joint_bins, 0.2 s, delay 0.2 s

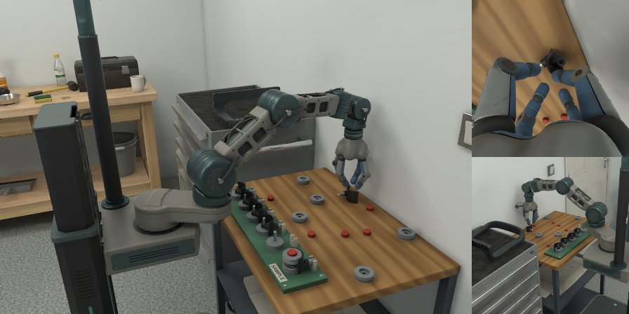R joints 26 -35 48 57 1 75 83, 708 -4 83, 0 0 -100, 25 -97 0, 50, tips 0 -35 157, 16 0 158, 0 35 157, -16 0 158. Torso joints 504. Base. Camera -38 -1086 714, 28 88 -39, 95 -31 -3

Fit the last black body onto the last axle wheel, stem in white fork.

129 127 131 131 128 122 128 80 128 128 128 128 128 128 128 128 128 128 128 128 128 128 128 128
